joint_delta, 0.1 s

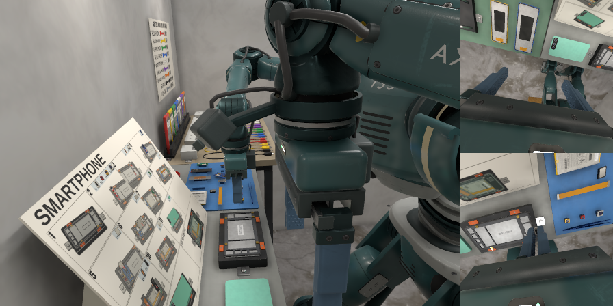R joints 102 36 -108 121 -87 77 -96, 360 -112 884, -1 -2 -100, -1 -100 2, 7. L joints 140 78 -112 129 115 -105 52, 301 315 1051, 0 0 -100, 0 -100 0, 110. Torso joints 343. Base. Camera 368 562 1248, 1 -94 -35, -100 1 -5

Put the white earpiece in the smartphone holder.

R494397514463512492561498 L499500500500500501500500
